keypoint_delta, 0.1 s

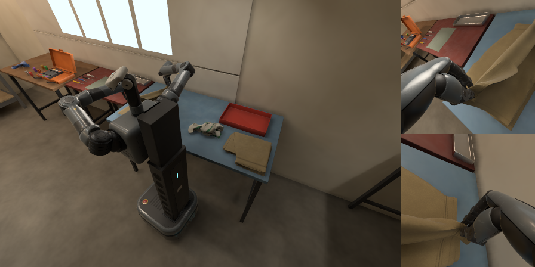R -296 860 1521, 17 98 -10, -48 17 86, 0, tips 17 31 123, 24 48 124, 6 47 125, -13 48 121. L -531 768 1173, 16 98 -7, 52 -15 -84, 0, tips 17 -41 124, 25 -58 124, 6 -57 125, -13 -53 121. Base. Camera 965, 1 70 71, 100 -1 0

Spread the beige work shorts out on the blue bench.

R485509510515495495515497494t504530488i499483492m500492495r500501500 L472514517508498498513498490t504470485i498517493m500509495r500501500 B500500500
